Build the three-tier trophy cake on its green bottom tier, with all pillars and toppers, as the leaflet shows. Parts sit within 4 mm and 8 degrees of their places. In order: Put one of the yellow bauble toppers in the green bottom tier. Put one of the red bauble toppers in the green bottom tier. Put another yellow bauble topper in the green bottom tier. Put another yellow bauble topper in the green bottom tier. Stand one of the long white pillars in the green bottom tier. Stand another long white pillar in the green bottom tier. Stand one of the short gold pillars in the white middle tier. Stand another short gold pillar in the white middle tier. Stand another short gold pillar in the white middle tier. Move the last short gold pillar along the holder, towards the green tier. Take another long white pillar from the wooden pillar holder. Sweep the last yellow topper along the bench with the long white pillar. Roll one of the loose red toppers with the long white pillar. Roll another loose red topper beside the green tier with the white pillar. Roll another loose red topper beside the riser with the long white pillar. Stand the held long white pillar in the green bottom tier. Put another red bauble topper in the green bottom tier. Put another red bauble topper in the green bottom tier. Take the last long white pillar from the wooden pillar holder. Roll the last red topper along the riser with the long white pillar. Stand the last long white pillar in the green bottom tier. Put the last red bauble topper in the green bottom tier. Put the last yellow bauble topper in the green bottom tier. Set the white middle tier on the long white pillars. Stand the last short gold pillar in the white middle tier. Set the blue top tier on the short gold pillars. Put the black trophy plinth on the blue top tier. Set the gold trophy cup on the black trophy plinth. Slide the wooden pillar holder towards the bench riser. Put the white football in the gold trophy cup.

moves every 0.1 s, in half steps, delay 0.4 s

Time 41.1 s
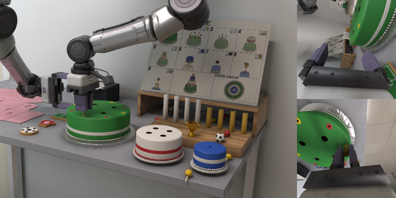C515 R455587539502600502457503410016e529508530 L438586586592500461500600500094e387523552

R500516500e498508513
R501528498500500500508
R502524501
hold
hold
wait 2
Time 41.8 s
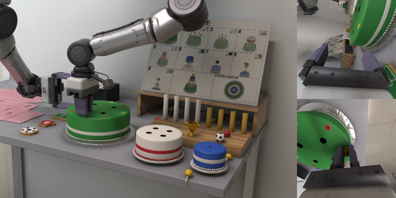C515 R455590539502600502458503410016e528509532 L438586586592500461500600500094e387523552

hold
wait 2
R504478500
R513458502
R536456499
R564466501
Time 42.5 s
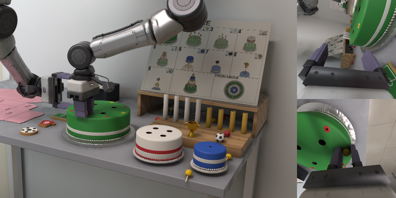C515 R455591539502600502457502410024e528510532 L438586586592500461500600500094e387523552

R593472504500500500500
R613476505499500502500
R623486503
R626496504
R624500505e608460529
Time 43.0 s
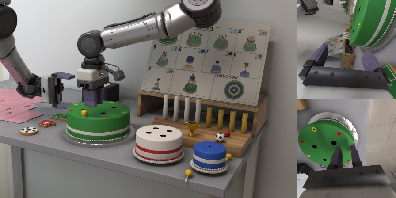C515 R465582539501600502457502410024e537506529 L438586586592500461500600500094e387523552

R625500506
R626500504498500499500
R626500504
R624500505
R624502505e581444554
